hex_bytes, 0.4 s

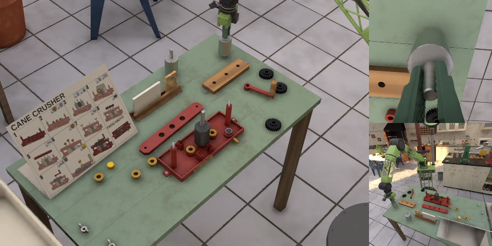R 187 1391 1752, 0 100 0, 43 0 90, 13. Base. Camera 1499, 0 74 67, 100 -1 0

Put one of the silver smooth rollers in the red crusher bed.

70D4F5641800800800FF2800800800
